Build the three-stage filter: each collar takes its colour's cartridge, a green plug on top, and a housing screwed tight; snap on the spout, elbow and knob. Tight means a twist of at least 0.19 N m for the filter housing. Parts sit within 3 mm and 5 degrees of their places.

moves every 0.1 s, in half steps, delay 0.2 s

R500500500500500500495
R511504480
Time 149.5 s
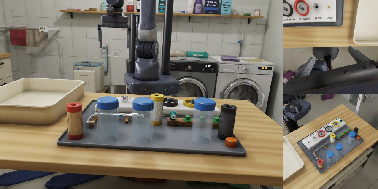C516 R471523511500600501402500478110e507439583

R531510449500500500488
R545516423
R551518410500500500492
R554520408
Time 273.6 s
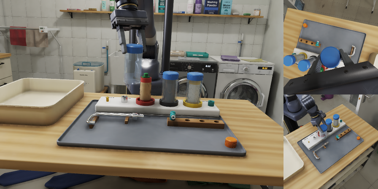C516 R497518443522592468417500444057e501450545

R535482576494454494500
R527502558496466496500
R516508532497482497500
hold
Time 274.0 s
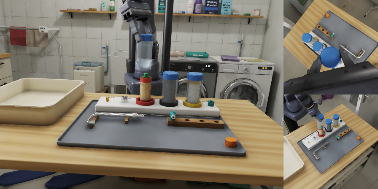C516 R505513460536590475442500418057e503445557

hold
hold
hold
R500512503
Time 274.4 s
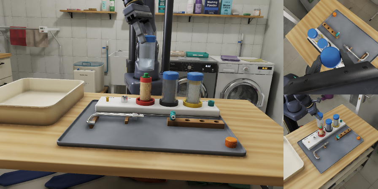C516 R507514463538589476447500415057e503445558

R501528501500498500500
R500542500
R499552501501500501500
R499570501
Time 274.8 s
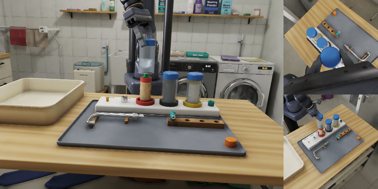C516 R507519463538589476447500415057e502445556

R501584501
R500580500
R499566501
R497550503
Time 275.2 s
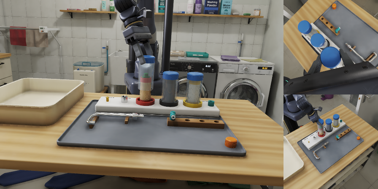C516 R507536462538590477447500415057e501447551

R499534501
R500516503
hold
R499504501
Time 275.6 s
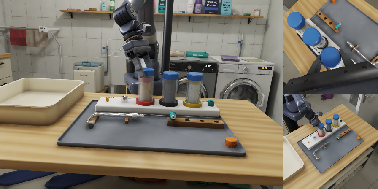C516 R507544463538590477447500415057e501449548

hold
R499504501500500500516
hold
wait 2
R500498503501496501500
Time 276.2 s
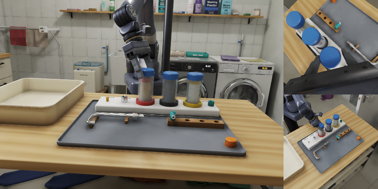C516 R507544463538590477447500415072e501449548

R500498503507480515500
R499498504513460530500
R497500506513438538500
R496500504510418541500
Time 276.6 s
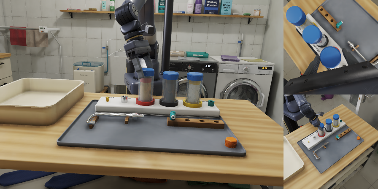C516 R507544463530594487461499408073e502450545

R494498503505410541500
R496498501498408540500
R499498501493400524500
R500498503497392509500
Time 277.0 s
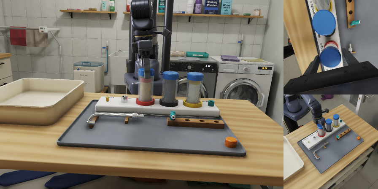C516 R505544463503600501525500403073e508453541

R497498503500390500500
R499500501500394500500
R500500500500418500500
R501498501500446500497
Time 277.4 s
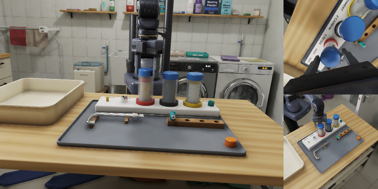C516 R505544463499600501587501451073e508452541

R499498501499474499500
R499500501499492499497
hold
R500498503500500500497
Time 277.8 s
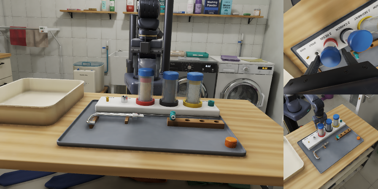C516 R505544463499600500597501475067e508452541

R500498503
R499498501500500500497
hold
R500500500500500500497
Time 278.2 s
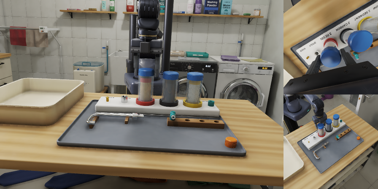C516 R505544463499600500597501475061e508452541

hold
R500500503500500500497
hold
R500500503500508500500
R500500503500546500497
R500500503500588500500
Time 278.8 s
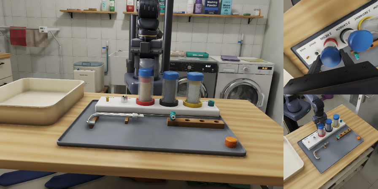C516 R505544463499600500597501475058e508452541

R500500503500606500500
R500500503500610500500
R500502503500610500500
R500502503500610500500
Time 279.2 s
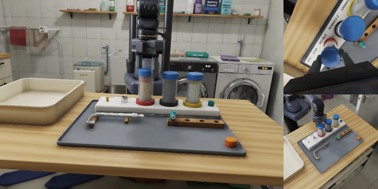C516 R505544463499600500562501422058e508452541

R501502501500608500500
R501502501500610500500
R501502501500610500500
R501502501500608500500
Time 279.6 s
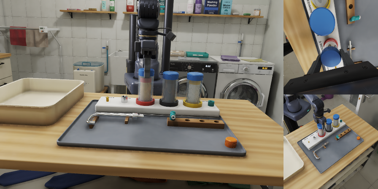C516 R505544463499600500495500400058e508452541

R501502501500608500500
R501504501500602500500
R501502501500564500500
R500502500500522500500
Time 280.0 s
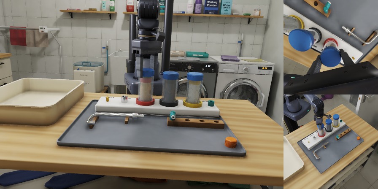C516 R505544463499600500417500444058e508452541

R500502503500504500500
hold
R501502501500498500509
hold
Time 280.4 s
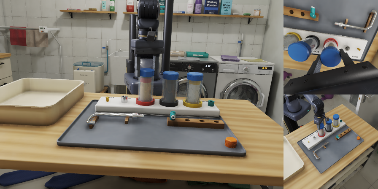C516 R505544463499600500408500460058e508452541

hold
R499500501500500500500
R499498501500492500500
R499498501500454500500
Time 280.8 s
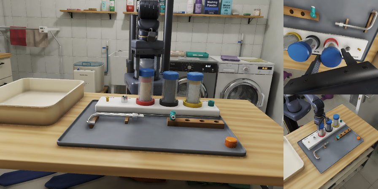C516 R506545463499600500408500460067e508452541

R499496501500414500500
R499496501500394500500
R499496501500390500500
R499496501500390500500
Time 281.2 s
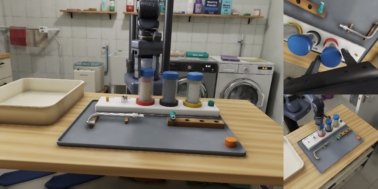C516 R506544463499600501434500425067e508452541

R499496501499388499500
R500498500499390499500
R500500503500390500500
R500500503500392500500
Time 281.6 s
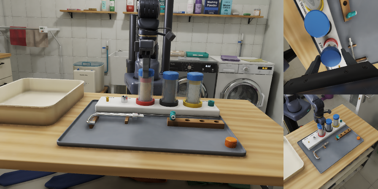C516 R505544463500600500511500401067e508452541

R499498501500390500500
R500498500500390500500
R500500500500398500500
R500500503500438500500
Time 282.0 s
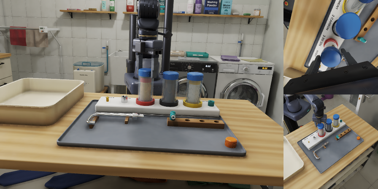C516 R505544463499600501581501441067e508452541

R500498503499478499500
R499498501
R499498501500500500497
hold
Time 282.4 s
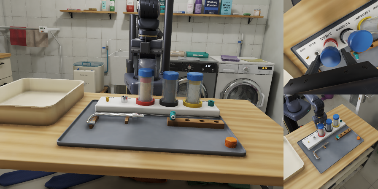C516 R506544463500600501597501476067e508452541

R499500501500500500497
R499500501
R499500501500500500497
hold
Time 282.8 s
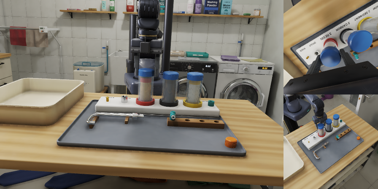C516 R505544463500600501597501476061e508452541

R500498503500500500497
hold
R500498503500508500497
R500498503500548500500
R500498503500588500500
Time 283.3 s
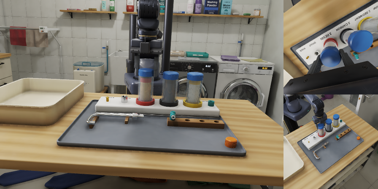C516 R505544463500600501597501475057e508452541

R500498503500608500500
R500498503500612500500
R500498503500612500500
R500498503500610500500
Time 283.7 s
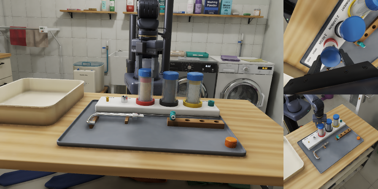C516 R505544463500600500562501422057e508452541

R500498503500612500500
R501498501500612500500
R501498501501612501500
R501498501500612500500
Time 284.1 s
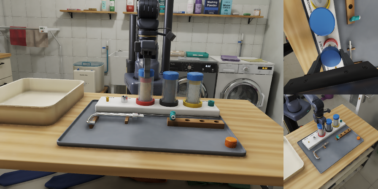C516 R505544463500600500484500401057e508452541

R501498501500612500500
R501498501500612500500
R500498503500612500500
R500498500500612500500
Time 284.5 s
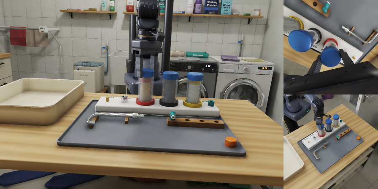C516 R505544463499600500416499446057e508452541

R500498500500610500500
R500498500500610500500
R500498500500612500500
R499498501500614500500
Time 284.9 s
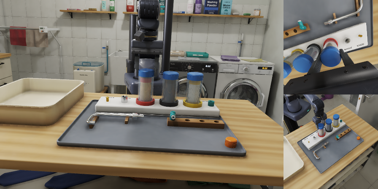C516 R505544463499600501403499526057e508453541

R499498501500612500500
R499498501500612500500
R500498503500612500500
R500498503500612500500
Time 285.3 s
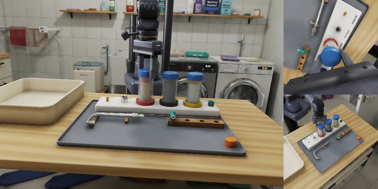C516 R505545463500600501455499589057e508453541

R499498501500610500500
R499498501500612500500
R500498503500612500500
R500498503500612500500
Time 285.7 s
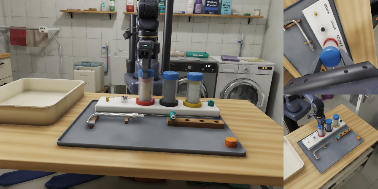C516 R505545463500600500536500593057e508452541

R500498503500612500500
R500498503500606500500
R500498503500566500500
hold
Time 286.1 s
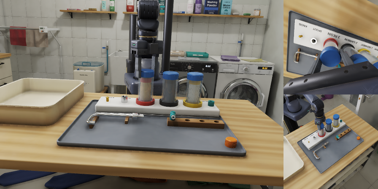C516 R505545463500600500593500536057e508452541

hold
R500498503500500500500
hold
R500498503500500500510
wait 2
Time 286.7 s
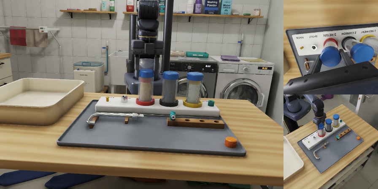C516 R505545463500600500598500517057e508452541

hold
R499498501500492500500
R499498501500454500500
R500500500500412500500
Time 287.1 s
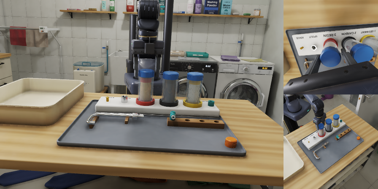C516 R506545463500600500598500518067e508452541

R500500500500394500500
R499498501500388500500
R499498501500388500500
R499498501500390500500
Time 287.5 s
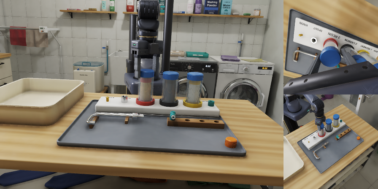C516 R506545463499600500568500573067e508453541

R500500503500388500500
R500500503500388500500
R499498501500388500500
R499498501500388500500
